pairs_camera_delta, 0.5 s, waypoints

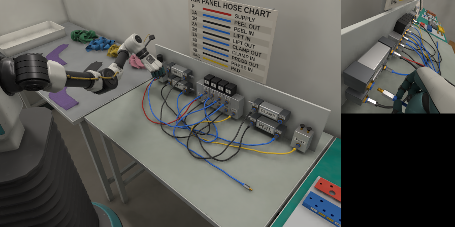R -55 -197 1434, 23 64 73, 70 41 -59, 0, tips 17 38 107, 19 52 108, 7 45 63, -10 43 56, -22 42 51. Base. Camera 854, -7 -77 -63

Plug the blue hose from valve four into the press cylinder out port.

position x=+2 y=+0 z=+3 rotation rx=+0.3 ry=+0.3 rz=-0.4 grip=+1 thumb thumb_x=+2 thumb_y=+15 thumb_z=-9 index index_x=+3 index_y=-14 index_z=-8 middle middle_x=+0 middle_y=+1 middle_z=-1 ring ring_x=+0 ring_y=+0 ring_z=+0 little little_x=+0 little_y=+1 little_z=-1 | base forward=+0 left=+0 turn_left=+0.0
